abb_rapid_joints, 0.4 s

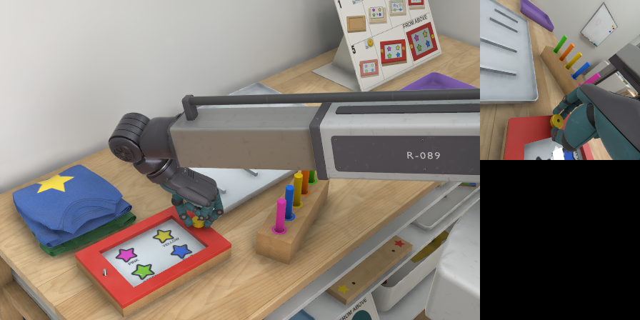R joints -25 76 224 -15 -110 155, 607 190 51, -1 -1 -100, -66 -75 1, 20, tips 11 30 122, 25 63 122, 6 65 123, -8 28 65, -17 31 57. Torso joints 682. Base. Camera -114 811 842, 58 -59 -56, -70 -72 3
MoveAbsJ [-24.6,75.8,223.5,-15.5,-110.2,154.9], vmax, fine, tool0;
g_MoveTo 19.5;
Set_thumb [11.2,29.6,121.7];
Set_index [24.6,63.4,122.5];
Set_middle [6.0,64.8,123.0];
Set_ring [-7.9,28.0,65.4];
Set_little [-17.0,30.6,56.8];
Set_torso [682.4];
Set_base [0.0,0.0,0.0];

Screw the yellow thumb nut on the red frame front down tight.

MoveAbsJ [-24.5,75.9,223.8,-15.4,-110.3,155.0], vmax, fine, tool0;
g_MoveTo 33.3;
Set_thumb [12.1,21.1,120.7];
Set_index [24.8,72.8,122.5];
Set_middle [6.4,72.3,122.2];
Set_ring [-7.9,28.0,69.6];
Set_little [-17.1,30.6,60.6];
